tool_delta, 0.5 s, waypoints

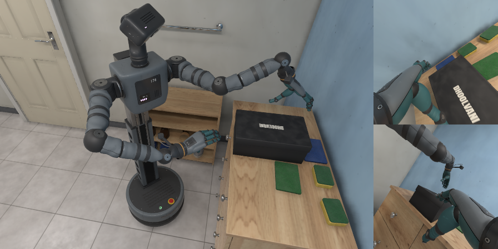R 93 762 699, 60 68 43, 62 -73 28, 96, tips 15 -12 123, 21 106 124, 4 106 125, -13 107 121, -28 103 103. L 451 643 798, -12 99 -3, -98 -12 17, 96, tips 15 36 106, 21 -130 107, 4 -130 108, -12 -131 105, -31 -125 83. Camera 855, 0 69 73, 100 -1 0

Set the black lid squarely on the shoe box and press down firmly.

done
